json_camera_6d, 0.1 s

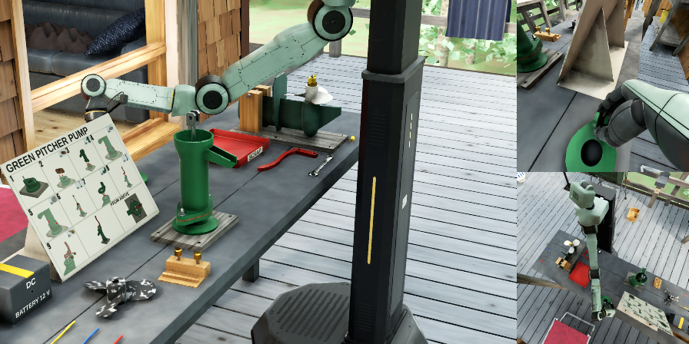R -404 9 2402, 48 80 36, -43 58 -69, 20, tips 19 39 148, 31 76 150, 8 79 150, -14 49 71. Base. Camera 1761, 1 -92 -38
{"arm": {"position": [-0.404, 0.009, 2.402], "rotation": [0.764, -0.177, -0.621, -0.430, 0.577, -0.694], "gripper": 0.020, "thumb": [0.019, 0.039, 0.148], "index": [0.031, 0.076, 0.150], "middle": [0.008, 0.079, 0.150], "ring": [-0.014, 0.049, 0.071]}, "base": [0.000, 0.000, 0.000]}

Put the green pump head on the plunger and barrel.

{"arm": {"position": [-0.403, -0.008, 2.395], "rotation": [0.764, -0.175, -0.621, -0.430, 0.580, -0.692], "gripper": 0.005, "thumb": [0.023, 0.070, 0.135], "index": [0.029, 0.060, 0.145], "middle": [0.007, 0.064, 0.144], "ring": [-0.014, 0.050, 0.069]}, "base": [0.000, 0.000, 0.000]}
